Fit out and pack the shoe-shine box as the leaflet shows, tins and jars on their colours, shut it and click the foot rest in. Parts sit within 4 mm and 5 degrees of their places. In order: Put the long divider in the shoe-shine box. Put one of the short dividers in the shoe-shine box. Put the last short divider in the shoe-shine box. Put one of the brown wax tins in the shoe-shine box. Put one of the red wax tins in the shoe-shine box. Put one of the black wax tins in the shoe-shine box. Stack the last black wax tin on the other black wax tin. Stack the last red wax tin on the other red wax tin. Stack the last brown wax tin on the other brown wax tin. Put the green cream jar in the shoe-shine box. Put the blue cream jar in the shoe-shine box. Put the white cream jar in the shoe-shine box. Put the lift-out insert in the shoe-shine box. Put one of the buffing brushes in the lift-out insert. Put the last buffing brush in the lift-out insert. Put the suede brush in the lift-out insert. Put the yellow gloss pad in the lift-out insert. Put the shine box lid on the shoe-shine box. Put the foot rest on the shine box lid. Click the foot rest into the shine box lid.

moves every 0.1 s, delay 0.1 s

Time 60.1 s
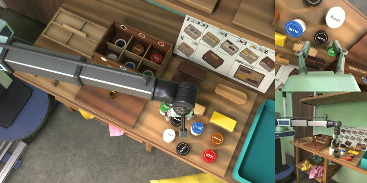C568 R531787337500600500400500498066e507731344

R500530501
R500525501
R500517500
hold
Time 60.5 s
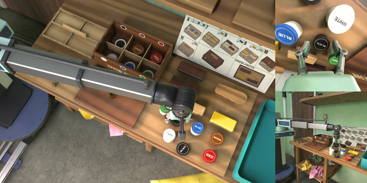C568 R531798337500600500400500498066e507740344

hold
hold
R500500500500500499471
hold
hold
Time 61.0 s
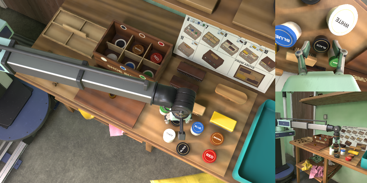C568 R531799337500600500400500498066e507742344

hold
hold
hold
hold
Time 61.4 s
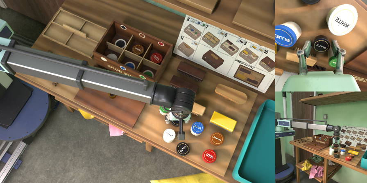C568 R531799337501600500400501498052e506742344

R500501500
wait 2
R500490500
R500477501
R498459503500499500500
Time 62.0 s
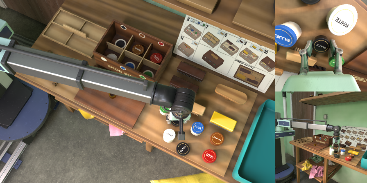C568 R531799337500600500400500498050e506741344

R494448508
R489445516
R482447526500498501500
R475456537
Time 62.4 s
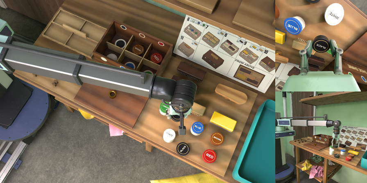C568 R529784339501600500400501498050e505728346

R469466546500497500500
R464477553500497500500
R462485557500496500500
R461490558500496500500
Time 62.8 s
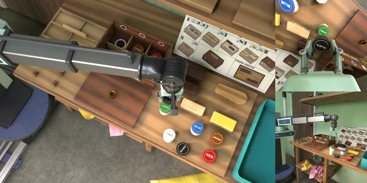C568 R520771353500600500400500495050e496717359

R460491558500496500500
R460492558501496500500
R460493558501496501500
R460493558501496501500
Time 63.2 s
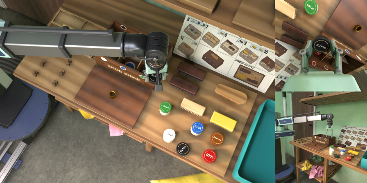C568 R508768373501600499401501490050e483714377

R460492559500496500500
R460492559500496500500
R460493559500496500500
R460496558500496501500
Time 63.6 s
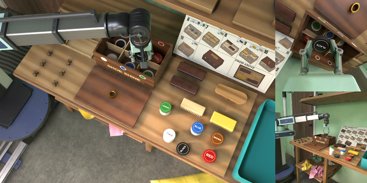C568 R495765393501600499401501485050e470712395

R461499558500496501500
R462505556501496500500
R464512553501497500500
R471515543501497500500
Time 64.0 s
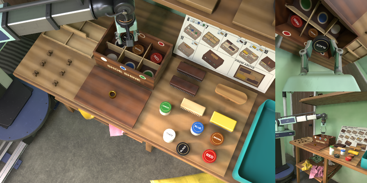C568 R482765413500600499402500481050e458712412

R479514531
R488509517
hold
hold
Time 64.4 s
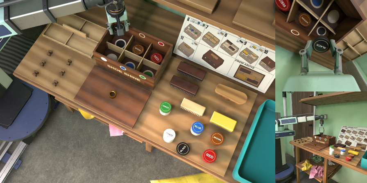C568 R474769425500600500402500478050e450716422

R500500501
hold
hold
hold
R500508500
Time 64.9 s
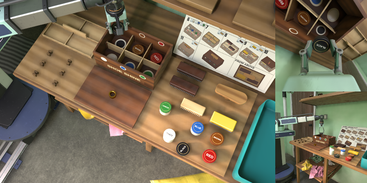C568 R474769426500600500402500478050e449716422

R501517500
R501530500
R501538500
R500541500
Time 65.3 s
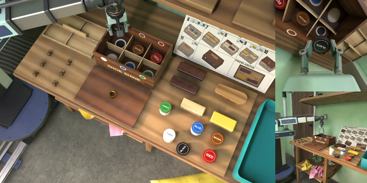C568 R474774426500600500402500478050e450720422

R499538500
R499535500
R500534500
R500531500
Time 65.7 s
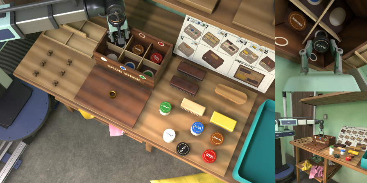C568 R474787426500600500402500478050e449731422

R500527500
R500518500
hold
hold
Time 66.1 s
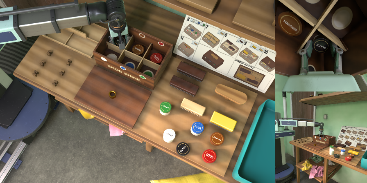C568 R474797426500600500402500478050e449739422

hold
R500501500500500500510
R500501500500500500505
hold
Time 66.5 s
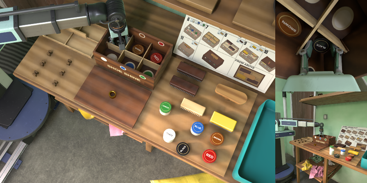C568 R474797426500600500402500478051e449740422

hold
R500494500
R500484500
R500469500
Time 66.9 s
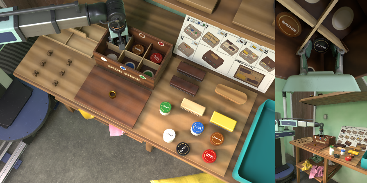C568 R474797426500600500402500478056e449740422

R500454500
R500444500
R500438499
R504445492
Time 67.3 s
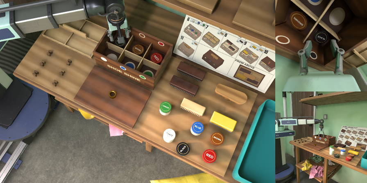C568 R474781426501600500402501478056e449729422

R511459480
R520476464501499501500
R528490450502499501500
R532498441502499501500
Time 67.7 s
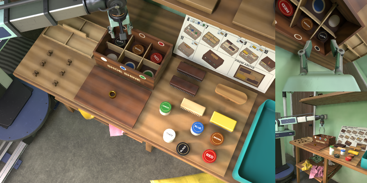C568 R477769420500600500402501478056e452716417

R535503436502499501500
R535504435502499500511
R536504435502499500500
R535503435502499500500
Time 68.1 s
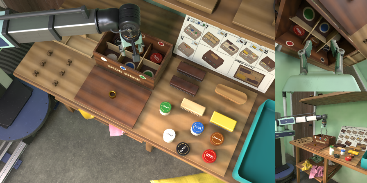C568 R489769397499600504403500477056e463716399

R536503435
R536503435501499501500
R536504435502499501500
R535504435
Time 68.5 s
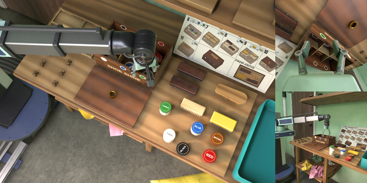C568 R499770378499600506403500476067e475716378

R535504435502499500500
R535503435502499500500
R535503435
R536503434502499501500
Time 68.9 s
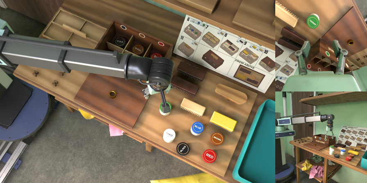C568 R512771353498600509403500474067e487717357

R536504435
R536507435502499501500
R535512436
R533519439502499500500
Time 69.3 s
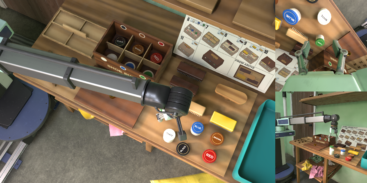C568 R523773331497599511404500473067e500718336

R531527443
R526530452501499500500
R519528464
R512521477
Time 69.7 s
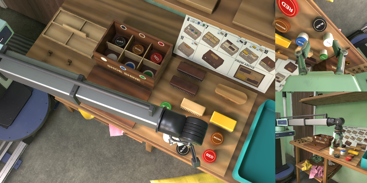C568 R532780314496599513404500473067e511725317

R506511488500500500500
hold
hold
R500501500
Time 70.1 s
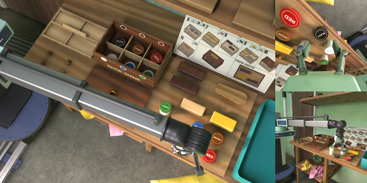C568 R534785308496599513404500472067e514730311

hold
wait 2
R500508500
R500517500
R500526500
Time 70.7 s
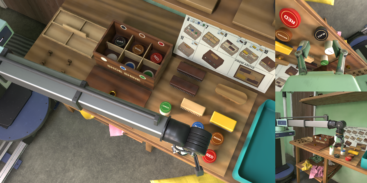C568 R534787308496599513404500472067e514730311

R500531500
R500529500
R500525500
R500516500
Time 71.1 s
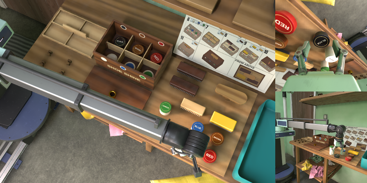C568 R535796308496599513404500472067e514739311

R500508500
hold
hold
R500500500500500500471
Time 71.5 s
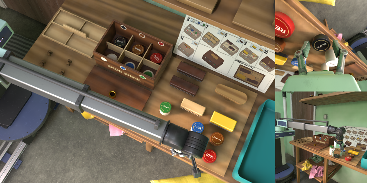C568 R535799308496599513404500472067e514742311

hold
hold
hold
R500501500
hold
